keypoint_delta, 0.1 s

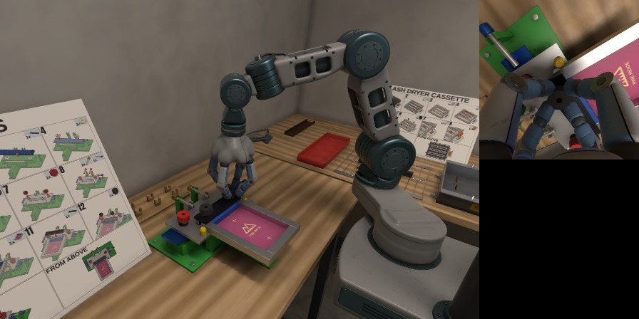R -1 425 683, 0 100 0, -39 0 -92, 24, tips 0 -22 156, 22 0 156, 0 22 157, -22 0 156. Base. Camera 551, 2 44 90, 100 -5 0

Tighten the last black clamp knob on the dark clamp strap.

R500500500506500478494500521t500512494i482500491m500481490r519500490 B500500500
